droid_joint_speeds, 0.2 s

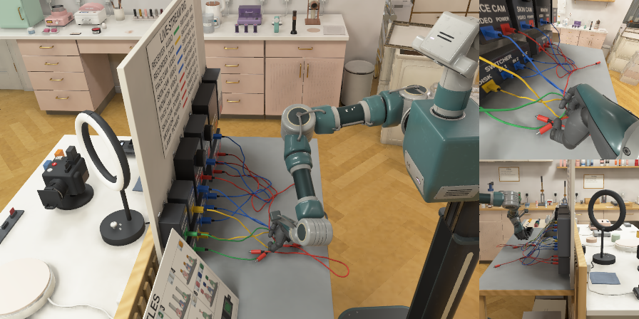R joints 87 -2 -116 91 -112 110 25, 495 35 52, 53 -8 -85, -13 -99 1, 10, tips 17 29 106, 18 65 108, 7 43 74, -10 41 65, -21 39 59. Torso joints 736. Base. Camera 577 899 972, 0 -81 -58, -100 3 -3

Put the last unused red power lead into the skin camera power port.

[-0.35, -0.04, 0.37, -0.39, -0.13, 0.39, 0.04, 0.88, 0.000, 0.000, 0.000, 0.000, 0.000, 0.000, 0.000, 0.000, 0.000, 0.000, 0.000, 0.000, 0.000, 0.000, 0.000, 0.006, 0.000, 0.000, 0.00]
